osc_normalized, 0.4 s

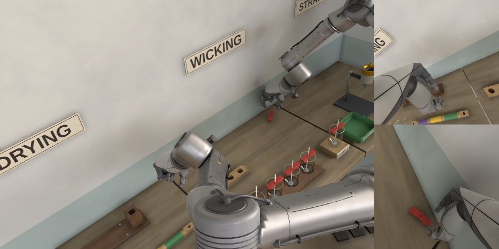R 708 -349 46, 9 -15 -98, 94 33 3, 27, tips 14 21 134, 16 81 135, 7 47 80, -11 43 71. L 645 348 252, 0 0 -100, -100 -5 0, 14, tips 15 -29 134, 16 -71 136, 7 -47 80, -11 -44 71. Base. Camera 96 775 1040, 56 -53 -64, -76 -64 -14

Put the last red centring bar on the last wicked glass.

[0.009, -0.003, -0.108, 0.000, 0.000, 0.000, 0.75, 0.014, 0.060, 0.000, 0.000, -0.062, 0.000, 0.000, 0.000, 0.000, 0.000, 0.000, 0.000, 0.000, 0.000, 0.000, 0.000, 0.000, 0.000, 0.73, 0.000, 0.000, 0.000, 0.000, 0.000, 0.000, 0.000, 0.000, 0.000, 0.000, 0.000, 0.000, 0.000, 0.000, 0.000]
